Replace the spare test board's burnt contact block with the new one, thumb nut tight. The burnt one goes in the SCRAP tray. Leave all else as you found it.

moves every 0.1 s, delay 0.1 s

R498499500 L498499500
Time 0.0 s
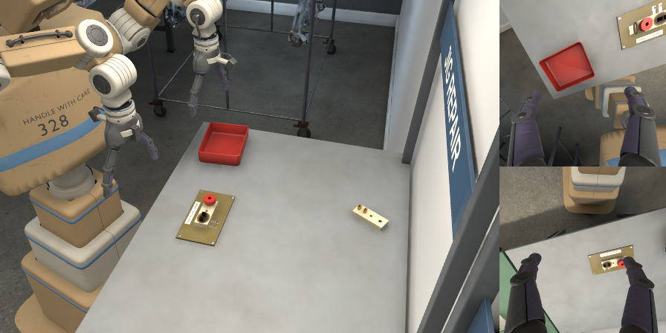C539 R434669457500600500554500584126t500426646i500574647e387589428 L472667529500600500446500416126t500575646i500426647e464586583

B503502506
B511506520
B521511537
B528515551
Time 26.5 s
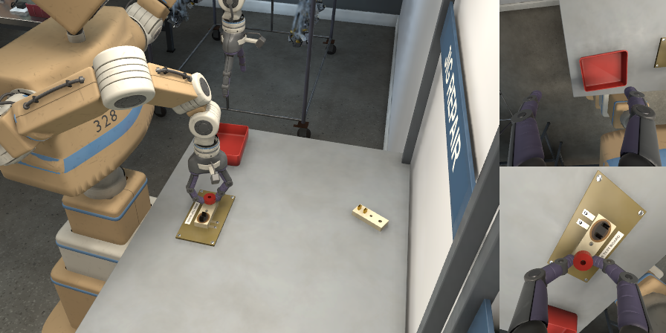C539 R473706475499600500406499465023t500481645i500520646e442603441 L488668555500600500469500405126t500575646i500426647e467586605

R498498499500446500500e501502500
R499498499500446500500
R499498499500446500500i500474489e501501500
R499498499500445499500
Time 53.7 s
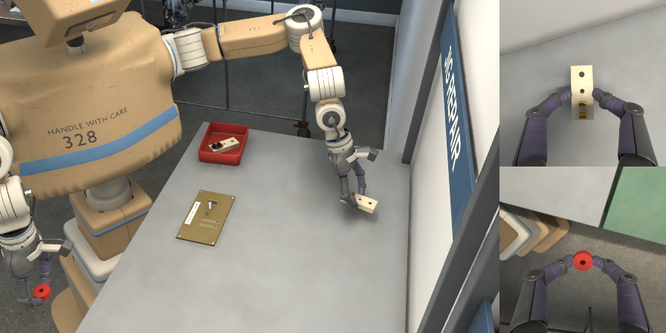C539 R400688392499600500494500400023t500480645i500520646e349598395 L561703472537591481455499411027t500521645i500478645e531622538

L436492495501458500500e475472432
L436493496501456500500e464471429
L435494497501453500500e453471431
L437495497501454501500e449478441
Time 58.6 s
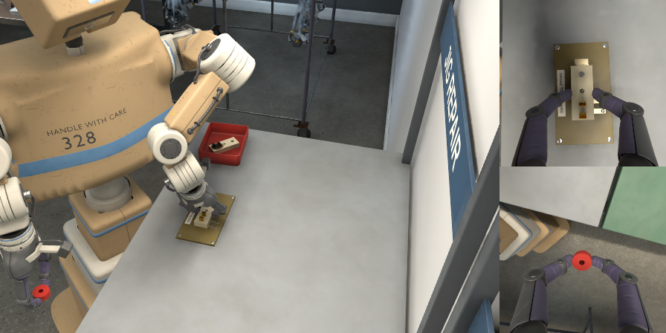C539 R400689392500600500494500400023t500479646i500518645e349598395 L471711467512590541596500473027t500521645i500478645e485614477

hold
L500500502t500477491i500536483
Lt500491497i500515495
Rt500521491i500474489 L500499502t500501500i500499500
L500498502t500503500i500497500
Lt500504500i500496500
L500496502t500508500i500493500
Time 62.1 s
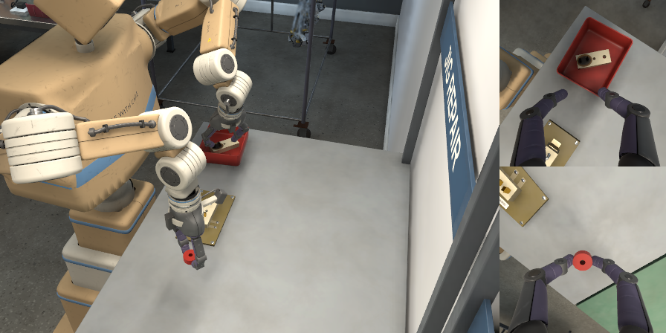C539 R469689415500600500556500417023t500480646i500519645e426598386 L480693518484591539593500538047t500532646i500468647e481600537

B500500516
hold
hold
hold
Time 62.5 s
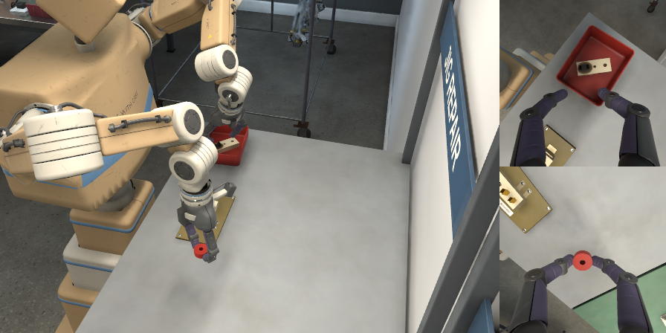C539 R473689418500600500559500420023t500480646i500519645e433598387 L479693521483591539591500541047t500532646i500468647e479600541

hold
hold
R499499512500498500500 L505497506
R499500525500494500500 L512496512
R499501542500488500500 L520495519
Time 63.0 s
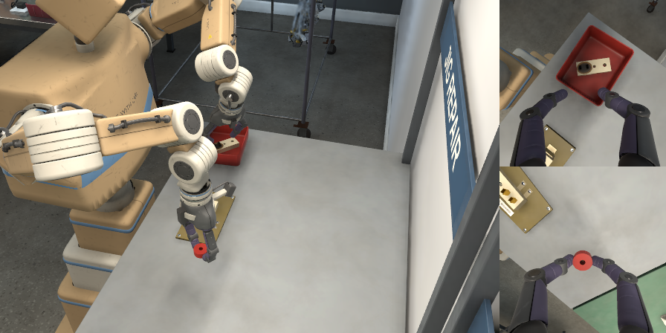C539 R473689419500600500560500420023t500480646i500519645e433597388 L480693522483590539591500541047t500532646i500468647e479600542

R499501554500482500500 L524496522
R499502560500477500500 L521498519
R499504562501474500500 L515500513
R498507562501474500500e524500548 L507500507
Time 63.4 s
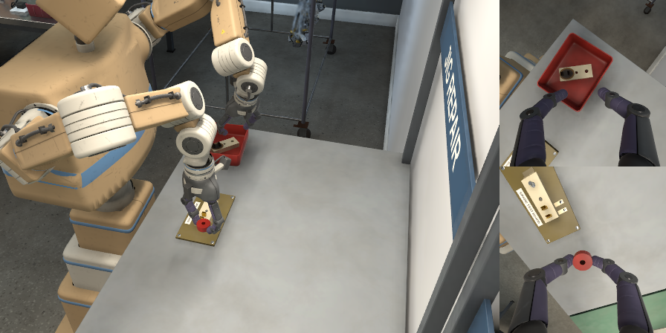C539 R473690440500600499578499438023t500480646i500519645e443596401 L490691530482591539591500541047t500532646i500468647e481599546

R498509559501476500500
R499514555501479500500
R499517546501485500500
R499517529501492499500
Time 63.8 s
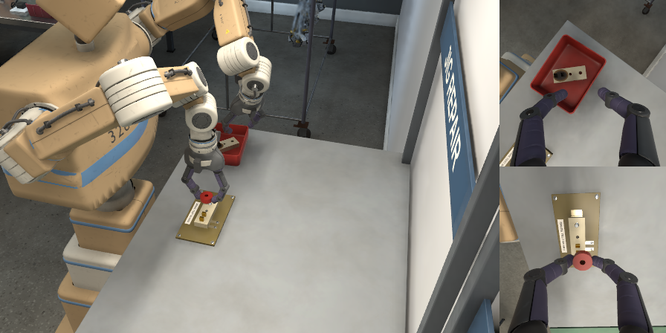C539 R473695466500600499595500470023t500480646i500519645e453598423 L492692531482591539591500541047t500532646i500468647e481599547

R499514516501497499500
R499511507
R499507502
R499503500
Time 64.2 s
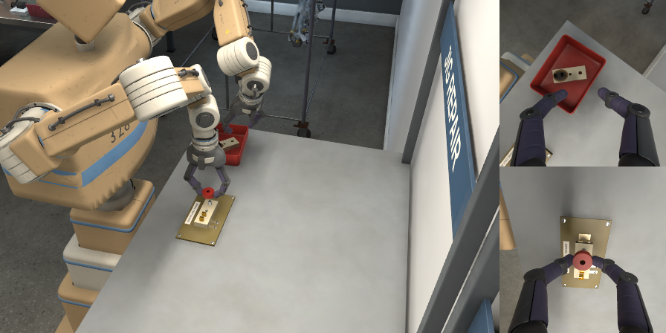C539 R473702475500600500597500477023t500480646i500519645e456602431 L492692531483591539591500541047t500532646i500468647e481599547

R499501500
R499500500
hold
hold
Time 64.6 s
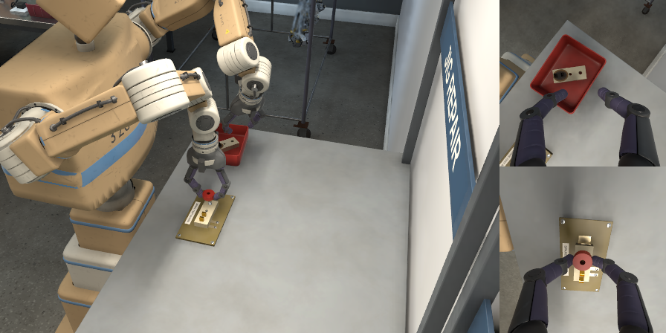C539 R473703475500600500597500477023t500480646i500519645e457603432 L492692531483591539591500541047t500532646i500468647e481599547

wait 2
R499499499 L498498500
hold
R498499499
R498499499500499500500
hold
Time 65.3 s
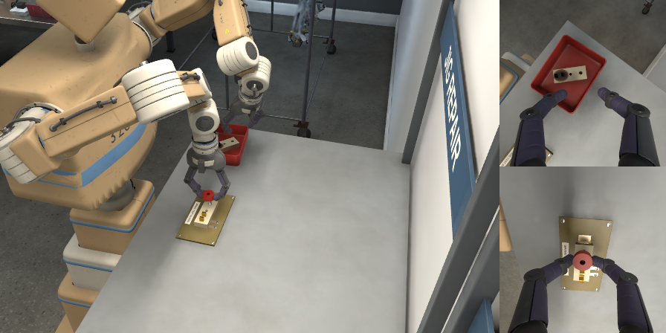C539 R473703475500600500597500477023t500480646i500519645e457603431 L491692531483591539591500541047t500532646i500468647e481599547

hold
hold
R499500500
hold
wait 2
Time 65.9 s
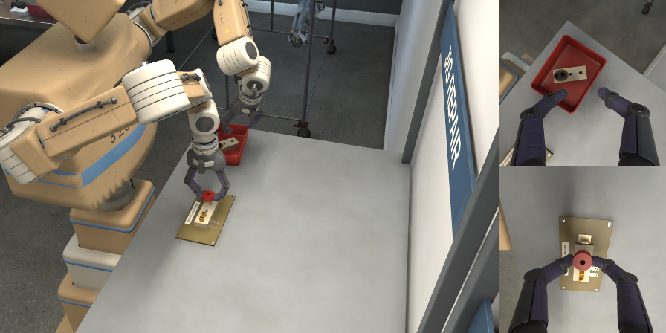C539 R473704475500600500597500477023t500480646i500519645e457604431 L492692531483591539591500541047t500532646i500468647e481599547

R500500501
R501502502
R500502501
R499502500
R499502500
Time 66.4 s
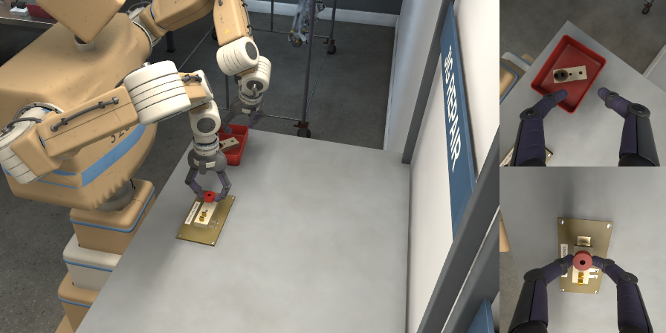C539 R473705475500600500597500477023t500480646i500519645e458604432 L492692531483591539591500541047t500532646i500468647e481599547

R499502500
R499502500
R499501500500501500500
R499501500500503500500
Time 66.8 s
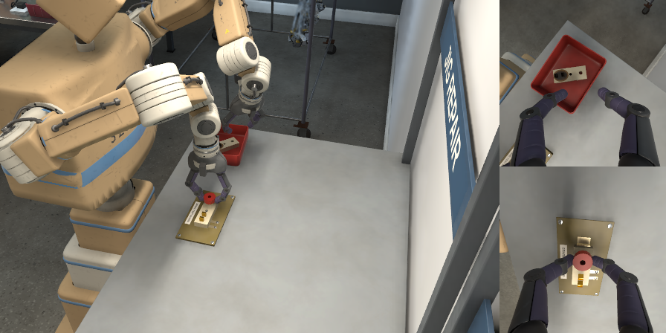C539 R473706475500600500597500477023t500480646i500519645e458605432 L492692531483591539591500541047t500532646i500468647e481599547

R499501500500507500500
R499501500500519500500
R499501500500531500500
R499501500500542499500
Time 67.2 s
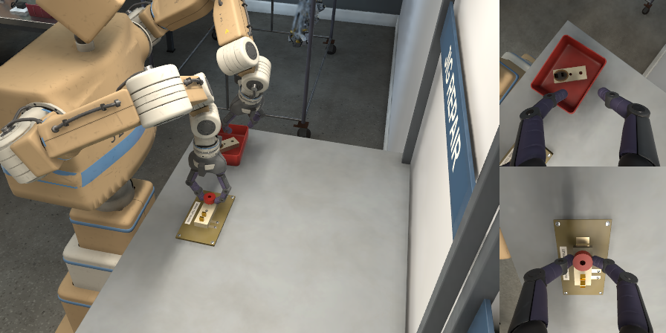C539 R473706475500600500593500464023t500480645i500519645e458606431 L491692531483591539591500541047t500532646i500468647e481599547

R499501500500550499500
R499501500500555500500t500520492
R499501500500557500500 L499499500
R499501500499556500500e503509499
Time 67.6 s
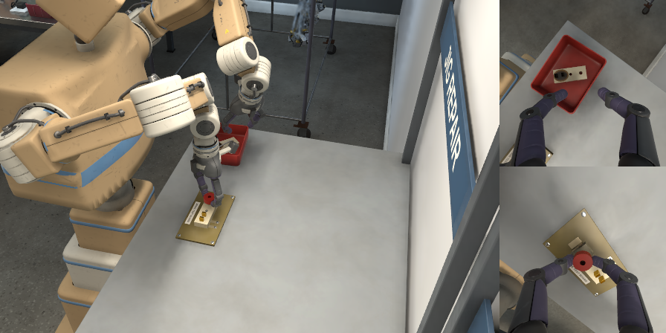C539 R473706475500600500548500412023t500480645i500519645e460610429 L491692531483591539591500541047t500532646i500468647e481599547

R499501500499555500500
R499501500500556500500
R499501500500556500500
R499501500500556500500e502506499
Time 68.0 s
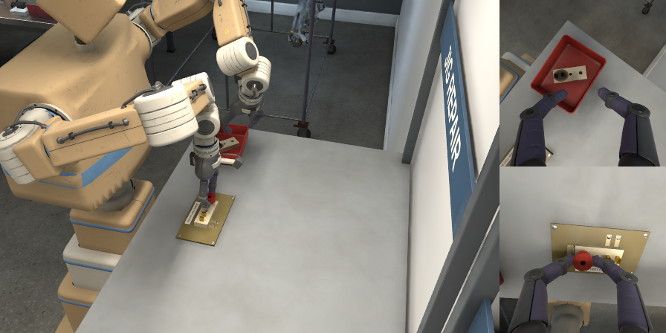C539 R473706475500600500468500405023t500480645i500520646e461614428 L491692531483591539591500541047t500532646i500468647e481599547

R499501500499555500500e501501501
R499501500499555500500
R499501500500556500500e501503500
R499501500500556500500e499498501
